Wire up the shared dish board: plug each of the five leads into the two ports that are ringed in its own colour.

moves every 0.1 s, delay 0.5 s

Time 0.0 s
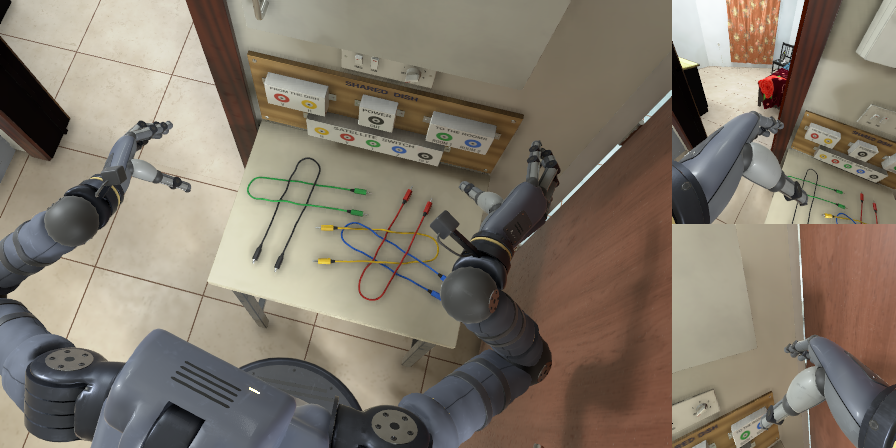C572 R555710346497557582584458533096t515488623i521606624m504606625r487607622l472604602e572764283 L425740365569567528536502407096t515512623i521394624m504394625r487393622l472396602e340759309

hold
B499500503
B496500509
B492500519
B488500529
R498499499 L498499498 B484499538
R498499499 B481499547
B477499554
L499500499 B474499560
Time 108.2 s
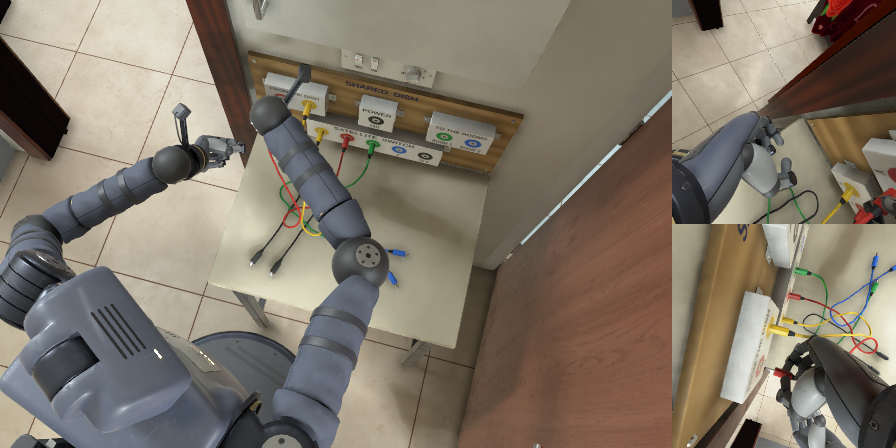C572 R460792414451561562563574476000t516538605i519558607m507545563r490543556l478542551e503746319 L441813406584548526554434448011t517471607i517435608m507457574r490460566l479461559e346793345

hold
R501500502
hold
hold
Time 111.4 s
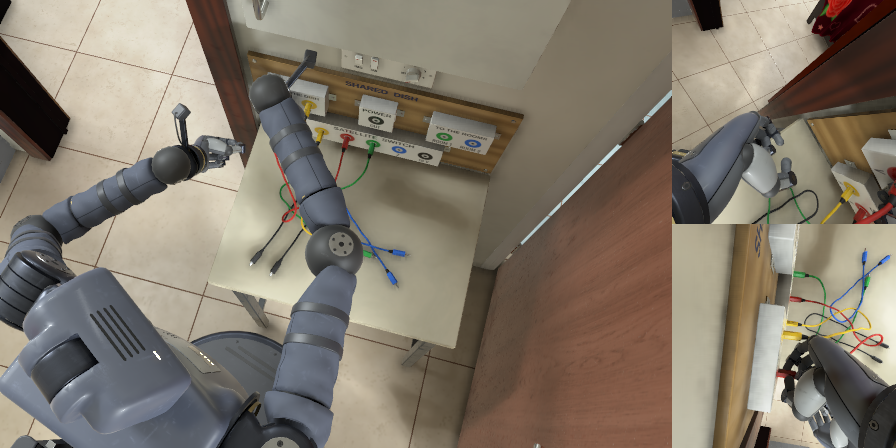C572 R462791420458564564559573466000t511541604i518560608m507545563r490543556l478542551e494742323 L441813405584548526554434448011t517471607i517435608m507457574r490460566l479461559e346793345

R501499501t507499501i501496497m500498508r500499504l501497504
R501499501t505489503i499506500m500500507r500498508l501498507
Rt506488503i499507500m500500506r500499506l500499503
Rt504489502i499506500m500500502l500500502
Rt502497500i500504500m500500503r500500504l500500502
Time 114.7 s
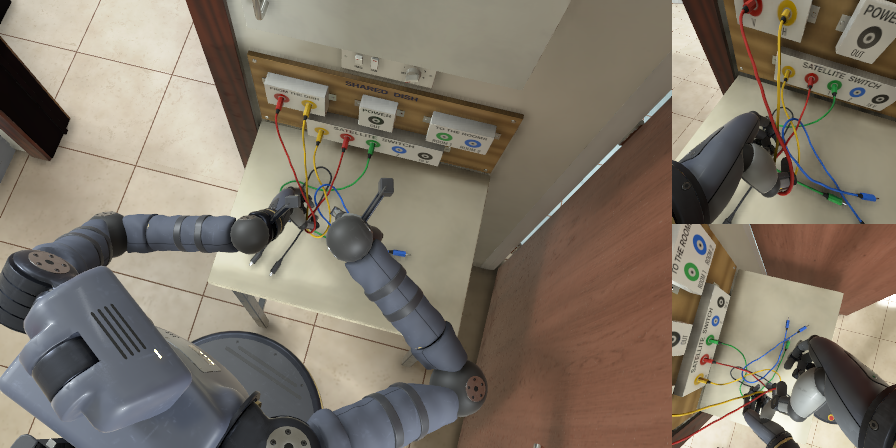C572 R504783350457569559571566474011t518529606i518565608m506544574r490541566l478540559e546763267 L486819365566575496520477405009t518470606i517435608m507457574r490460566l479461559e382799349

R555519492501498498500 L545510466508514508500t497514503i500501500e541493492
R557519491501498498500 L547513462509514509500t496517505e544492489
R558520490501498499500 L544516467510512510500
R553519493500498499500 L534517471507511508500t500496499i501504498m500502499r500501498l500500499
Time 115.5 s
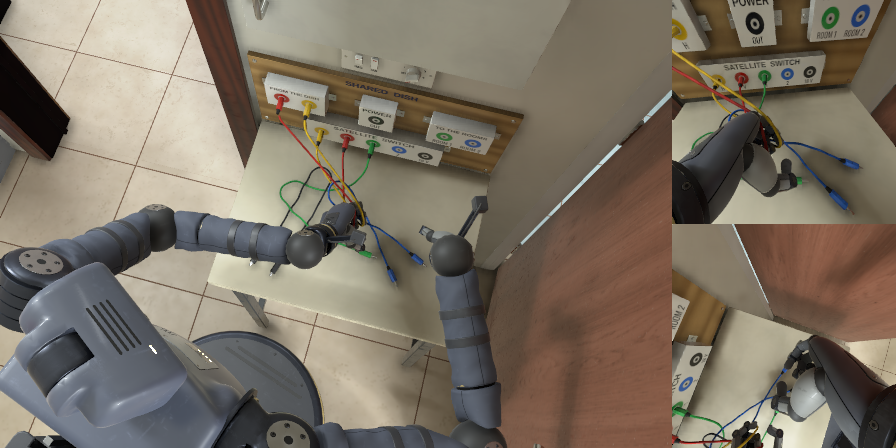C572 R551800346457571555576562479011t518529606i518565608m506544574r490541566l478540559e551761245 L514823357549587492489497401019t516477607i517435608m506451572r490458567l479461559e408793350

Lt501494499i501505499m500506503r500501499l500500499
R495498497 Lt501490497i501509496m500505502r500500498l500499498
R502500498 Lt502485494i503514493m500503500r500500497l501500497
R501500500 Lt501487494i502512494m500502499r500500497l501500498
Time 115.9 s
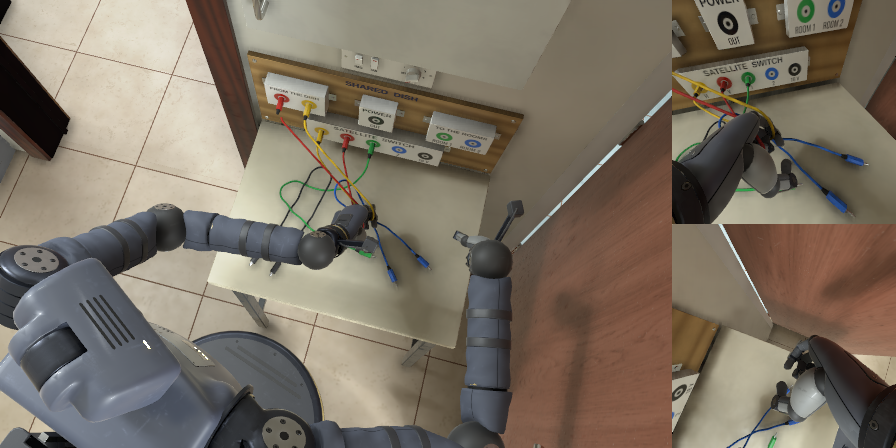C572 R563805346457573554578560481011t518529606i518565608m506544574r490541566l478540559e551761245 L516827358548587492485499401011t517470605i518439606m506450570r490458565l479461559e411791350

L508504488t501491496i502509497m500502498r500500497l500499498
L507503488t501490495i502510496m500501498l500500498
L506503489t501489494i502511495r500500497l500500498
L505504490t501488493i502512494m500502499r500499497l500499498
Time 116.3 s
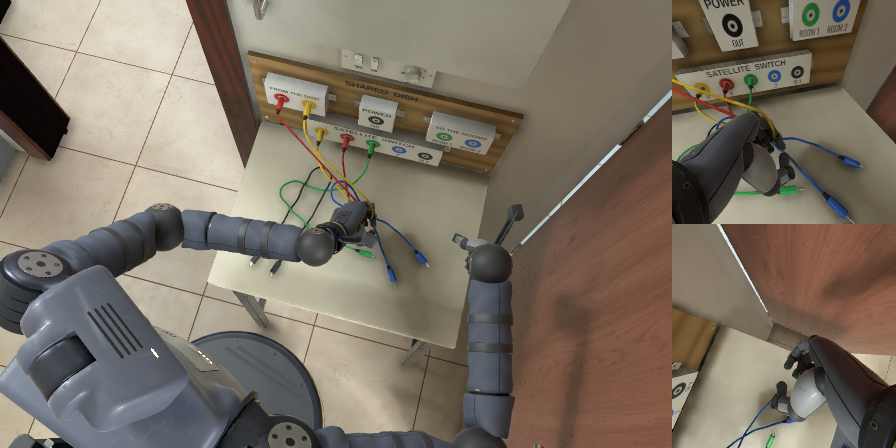C572 R560803346457572554577561481011t518529606i518565608m506544574r490541566l478540559e551761244 L515825359550586492486498401000t518460602i520448603m506452569r490459562l479460556e408792350

L505504491t502487492i503513493l500499498
L505503491i503513492m500502499r499499498l500499498
L504502491t502485491i503514492m500502499r499500498
L504502492i503514491r500500498l500499499
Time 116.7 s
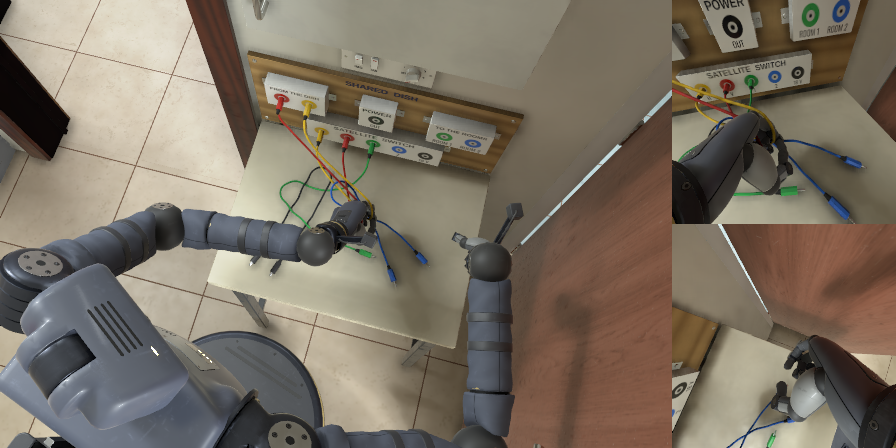C572 R560803346457572554577561481011t518529606i518565608m506544574r490541566l478540559e551761244 L515825359549587492486499401000t518459604i520449605m506451566r490458560l479460554e408792350

L504503493
R502501499 L504503493t499500501i499497501m500503502r500501501l500500501
Lt499508501i498487501m500504509r500503508l501502506
Lt500511501i498481501m500505510r500503509
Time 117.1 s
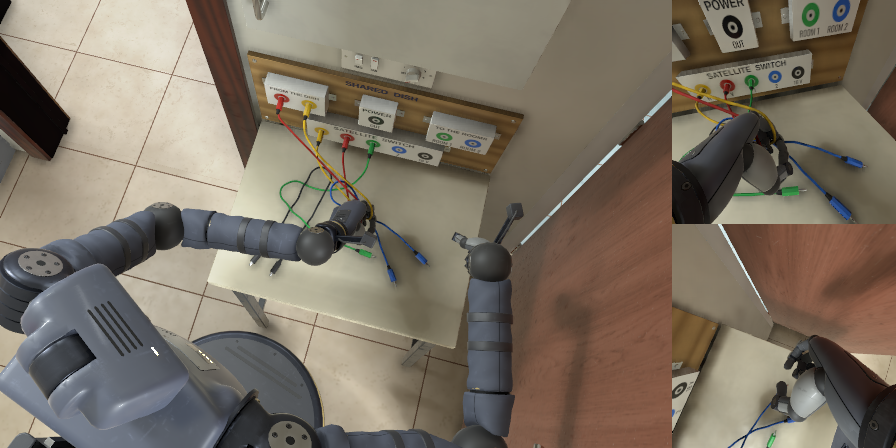C572 R560803346457572554577561481011t518529606i518565608m506544574r490541566l478540559e551761244 L514825359549587492486499401000t518460605i519450606m506452565r490456557l478459552e408792351

Lt500510500i498482499m500505510r500502508l500501504
Li499488499m500506510r500501507l500500502
Lm500507510r500501508l500500502
Li499499500m500508510
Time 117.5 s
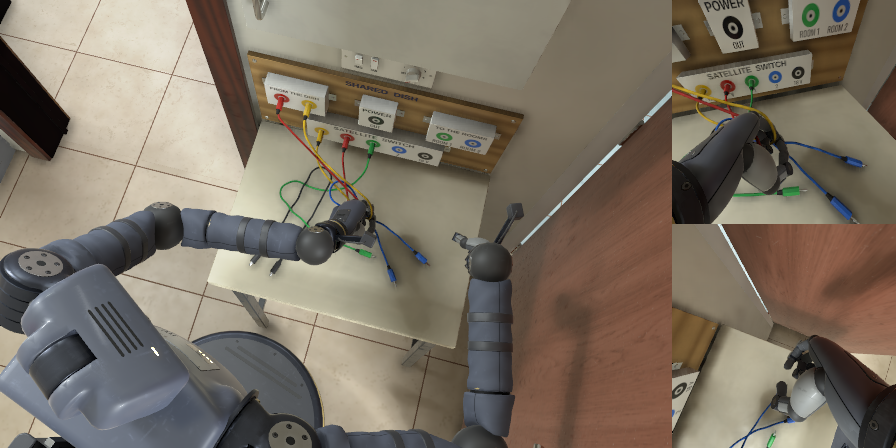C572 R560803346457572554577561481011t518529606i518565608m506544574r490541566l478540559e551761244 L514825360548587492486499401000t517461606i519446607m506452566r490458559l478459553e408792351

Li500502500m500509510
Li500504501m500510510r500499502l500500501
Li500505501m500509510r500499500
Li500505501
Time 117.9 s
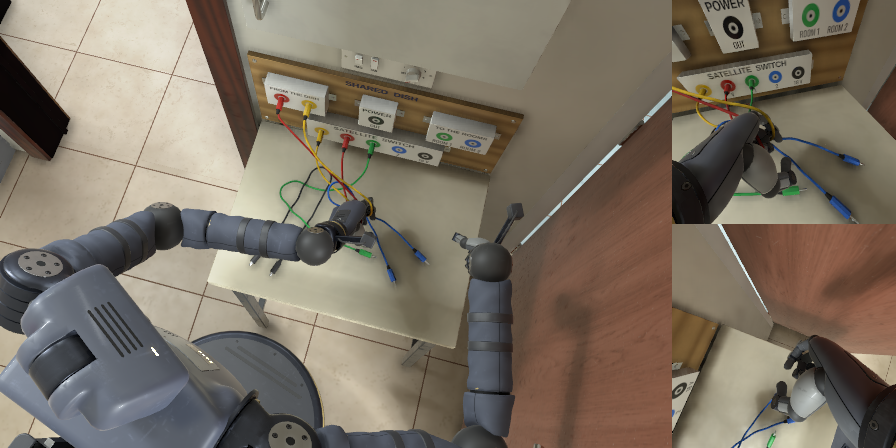C572 R560803346457572554577561481011t518529606i518565608m506544574r490541566l478540559e551761244 L514825359549587492486499401017t517471606i517427607m506449570r490460568l478460558e408792351

Li500505500m501508508r499499499
Li500504500m501508508
Li500503499m501509507
Li500502499m500509507r500500499
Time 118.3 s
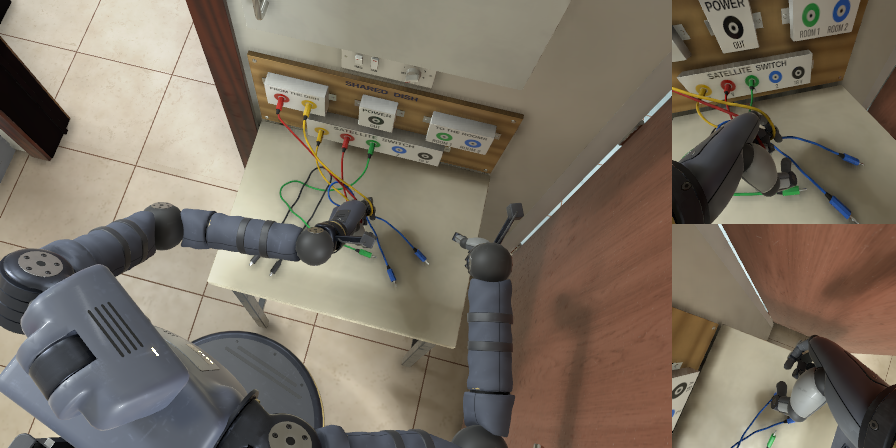C572 R560803346457572554577561481011t518529606i518565608m506544574r490541566l478540559e551761244 L514825359549587492486499401016t517471606i517430608m506451572r490460569l478460559e408792351

L503502494t500504500i500497500m500509507
L496501496t499505500i499495500
L487499499i499494500
L480497501t500502500i499496500m500509509
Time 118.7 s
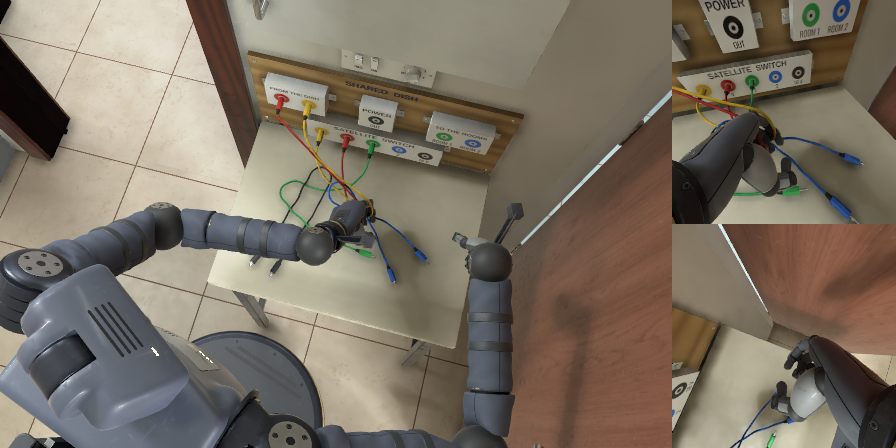C572 R560803346457572554577561481011t518529606i518565608m506544574r490541566l478540559e551761244 L514825359549587492486499401012t517471606i517435608m506452572r489460567l478460560e408792351

L475495503i499497500m500507508e479501509
L473494505r501500500e476500510
L472494507m500502504e476500509
L477495506e479500507
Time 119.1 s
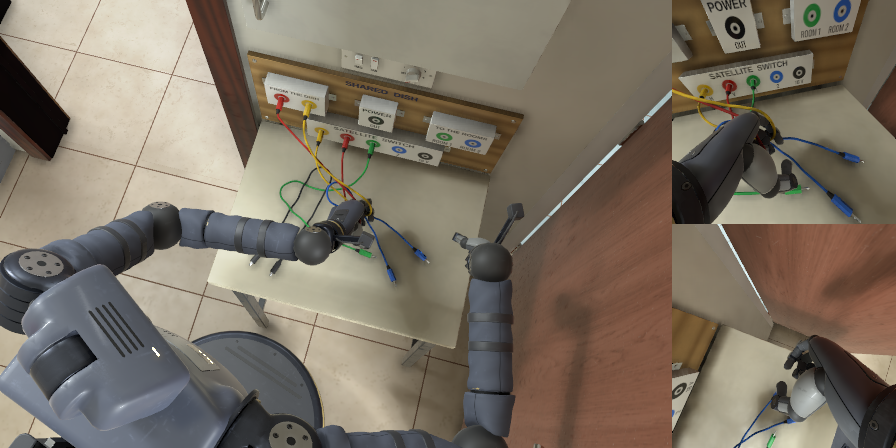C572 R560804346456572554577561481011t518529606i518565608m506544574r490541566l478540559e551761244 L512824360548587492485499401017t517475606i517431608m506456573r490460566l478460560e405792352

L483497504m500500502e485499505
L491498502m500499501r499500500
Li500501500
Lm500499500
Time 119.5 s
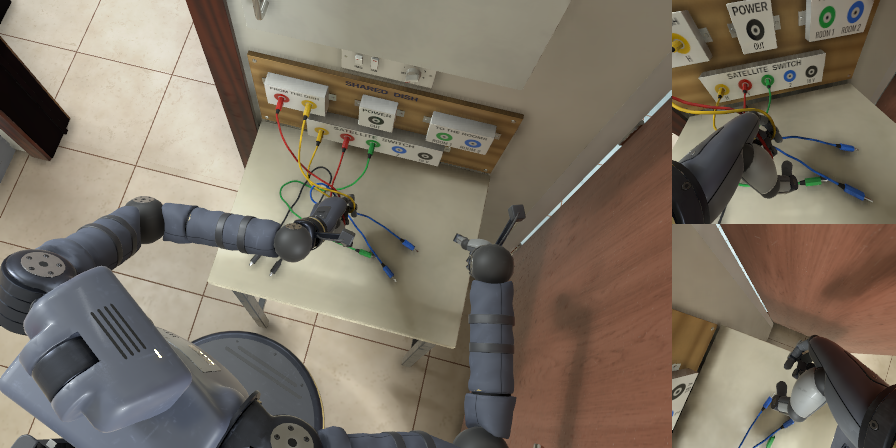C572 R560804346456572554577561481011t518529606i518565608m506544574r490541566l478540559e551761244 L500821361547588492485499401016t517476606i517428608m506461579r491460566l478460560e396793355

Lm500498499
Lm499498498
Lt491503509i504510504m499502507r500503507l502502506
Li504506505m499495513r500498512l501498510
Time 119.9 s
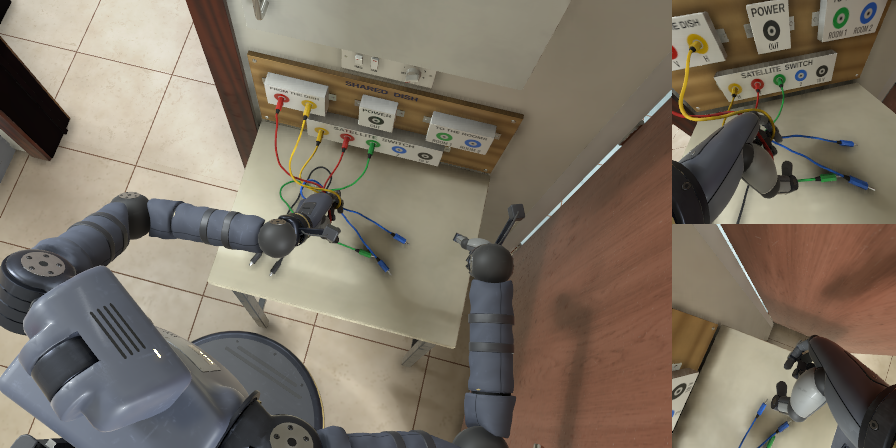C572 R560803346456572554577561481011t518529606i518565608m506544574r490541566l478540559e551761244 L496821362547588492485499401017t517476606i517429608m506460579r490460566l478460560e391793357

Lt493503508i503501505m499492515r499496514l498497512
Lt497504505i501494505m500490515r499493514l497496512
Lt498505505i500493505m500488514r499491514l498494511
Lt498505504i500494504m500486513r499490513l500491511
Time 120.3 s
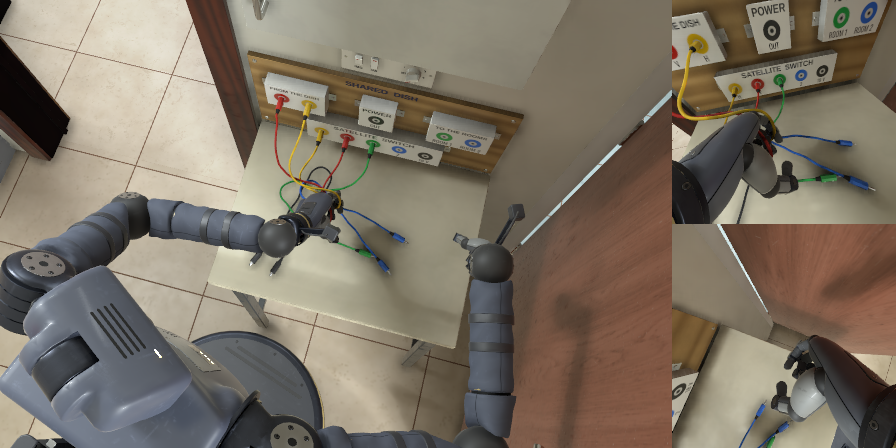C572 R560804346456572554577561481011t518529606i518565608m506544574r490541566l478540559e551761244 L496821362547588492485499401017t515477609i518431609m506459579r490461568l479461561e391793357

Lt498505503i499495504m500484512r500488512l500490510
Lt499505503i500495504m499482510r500486511l500492509
Lt499505502i500495503m500481509r500484510l500494507
Lt499504502i500495503m499482507r500484508l500496506
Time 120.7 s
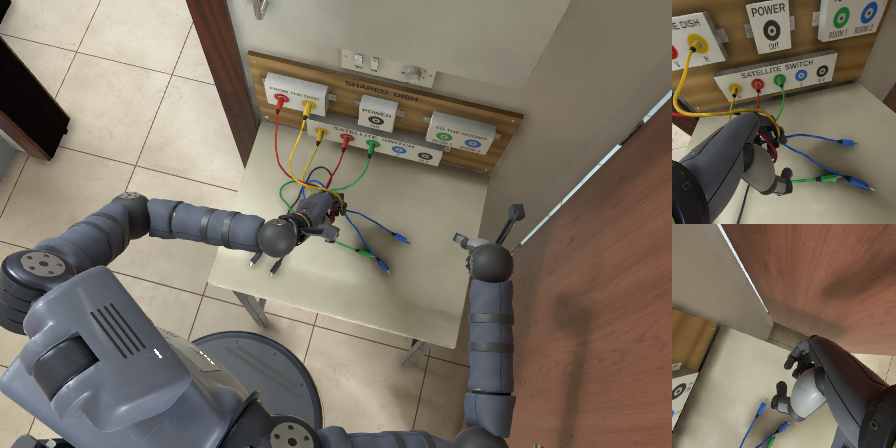C572 R560804346456572554577561481011t518529606i518565608m506544574r490541566l478540559e551761244 L496821362547588492485499401031t507483619i521428617m505447600r488453590l477456579e391793357

Li499496503m500485506r500488507l500496506
Li499496502m500488505r500492506l500496505
Li499495502m500490505r500494505l500496505
Li500494501m500491504r500494505l500495505
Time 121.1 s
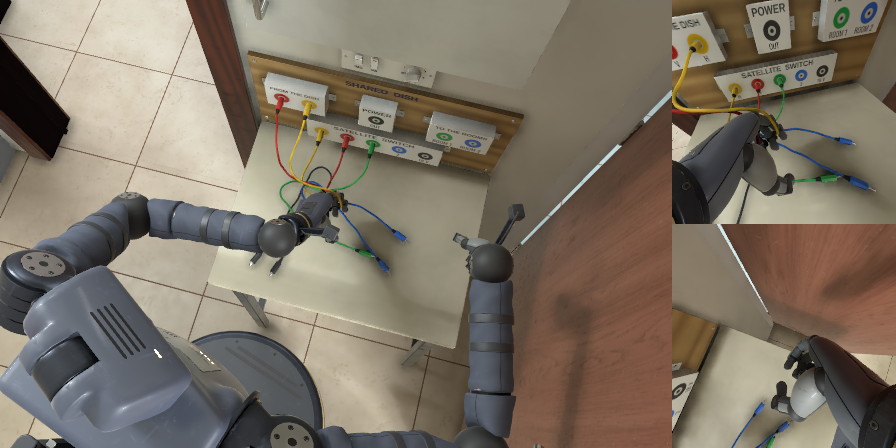C572 R560804346456572554577561481011t518529606i518565608m506544574r490541566l478540559e551761244 L496821362547588492485499401052t505489623i521417622m505428613r488434604l477445590e391793357

Li500494501m500491504r500493504l500495504
Li500496500m500491504r500493504l500495504
Lm500491503r499493504l500495504
Lm500491502r499494503l500495503
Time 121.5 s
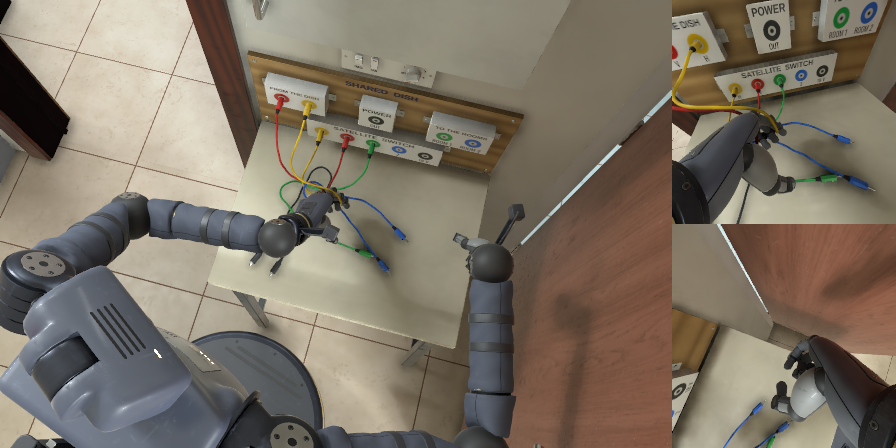C572 R560804346456572554577561481011t518529606i518565608m506544574r490541566l478540559e551761244 L496821362547588492485499401065t505491624i521407625m504416620r488423612l477440598e391793357

Lr500493503l500494503
Lm500494501r500493502l500494503
Lr500493502l500494502
Lm500496500r500494501l500494502
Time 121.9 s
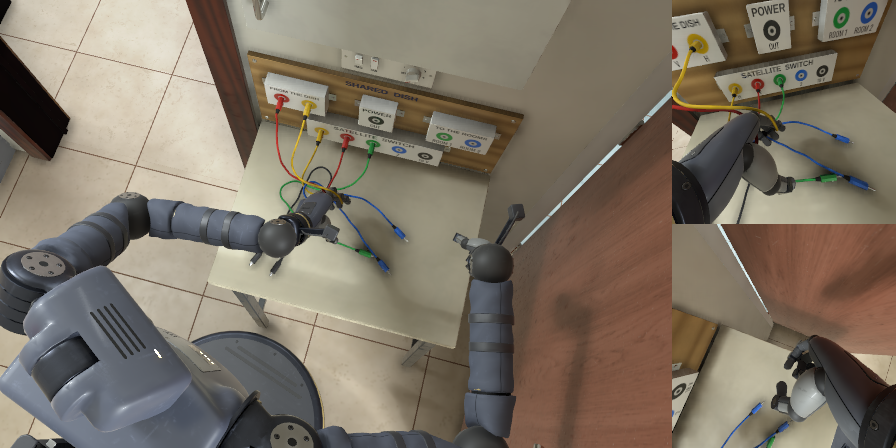C572 R560804346456572554577561481011t518529606i518565608m506544574r490541566l478540559e551761244 L496821362547588492485499401072t505491624i522400625m504409624r488414617l477434603e391793357

L499499501501500503500l499494502
L498499502502500507500l499494501
L497497502502500511500l499493501
L495497502503500512500l499493500
